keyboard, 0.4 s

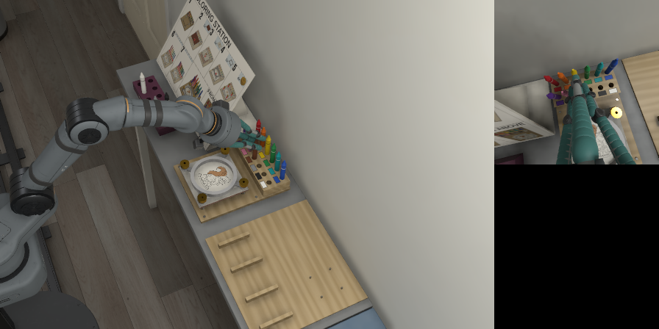R 81 1330 1053, 62 72 30, 70 -34 -63, 17. Base. Camera 2295, 3 81 59, 100 -4 0

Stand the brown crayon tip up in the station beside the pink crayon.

> a1 f4 x6
